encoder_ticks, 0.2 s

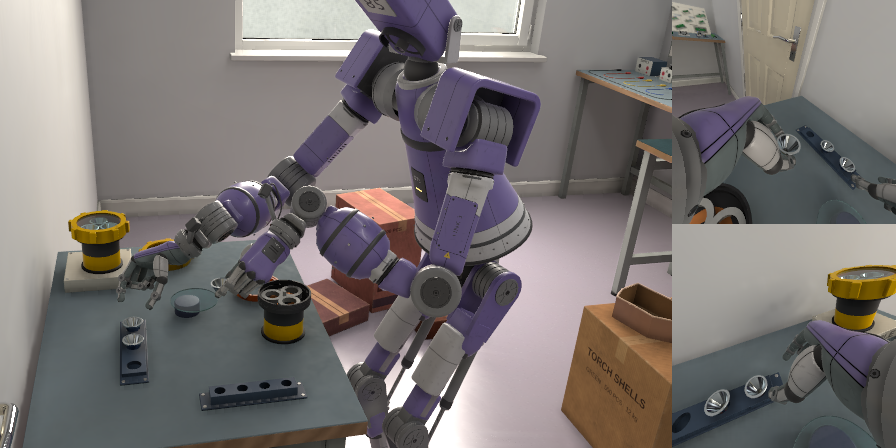R joints 56 14 -45 78 -8 -57 110, 652 -60 49, 48 47 -74, 69 -72 -1, 32, tips 15 14 125, 15 79 125, 6 43 74, -10 40 66. L joints 38 16 -38 119 -22 -90 109, 518 92 130, 58 -34 -74, -51 -86 0, 13, tips 15 -27 124, 15 -65 125, 7 -44 68, -10 -42 61. Torso joints 465. Base. Camera 880 1245 794, -42 -82 -40, -90 43 6
2683,2212,1534,2932,1962,1404,3303,32,15,14,125,15,79,125,6,43,74,-10,40,66,2475,2233,1616,3402,1797,1023,3291,13,15,-27,124,15,-65,125,7,-44,68,-10,-42,61,465,0,0,2048

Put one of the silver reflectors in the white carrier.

2683,2211,1535,2932,1959,1401,3305,32,15,14,125,16,79,125,6,43,74,-10,40,66,2409,2238,1574,3496,1727,963,3310,0,15,-30,124,15,-62,124,7,-44,68,-10,-42,61,465,0,0,2048
